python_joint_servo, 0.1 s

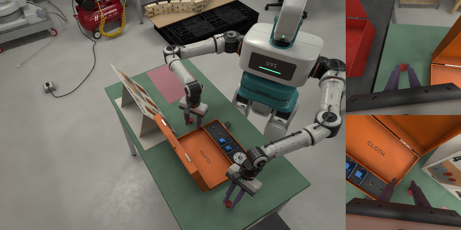R joints 82 51 -79 106 -93 96 53, 450 -237 66, 0 0 -100, 3 -100 0, 52. L joints 89 12 -100 52 81 -58 32, 713 85 39, 44 -10 -89, -23 -97 0, 25. Torso joints 293. Base. Camera 1128 135 1087, -51 -37 -77, -53 84 -5
right.servo_j([1.436, 0.884, -1.376, 1.845, -1.627, 1.679, 0.924])
right.gripper.move(0.052)
left.servo_j([1.558, 0.209, -1.737, 0.909, 1.422, -1.017, 0.550])
left.gripper.move(0.025)
torso.move(0.293)
base.move(0.000, 0.000, 0.000)

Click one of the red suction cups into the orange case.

left.servo_j([1.617, 0.279, -1.717, 1.082, 1.430, -1.090, 0.567])
left.gripper.move(0.000)
